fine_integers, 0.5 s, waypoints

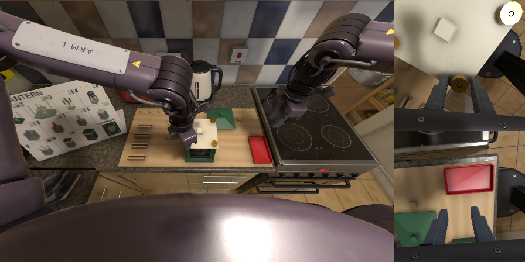R 434 -298 223, 0 0 -100, -100 0 0, 34. L 353 42 190, 0 0 -100, -89 -46 0, 34. Base. Head 0 57. Camera 126 -2 629, 54 0 -84, 0 -100 0
43406,-29791,22323,22257,-22166,-55,3372,35316,4241,19035,-26769,16365,2,3359,0,0,0,14,9990

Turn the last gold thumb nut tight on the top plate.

43402,-29783,22357,22261,-22167,-49,3372,35364,4192,19055,-28048,14035,32,1748,-12,-1,0,38,9979
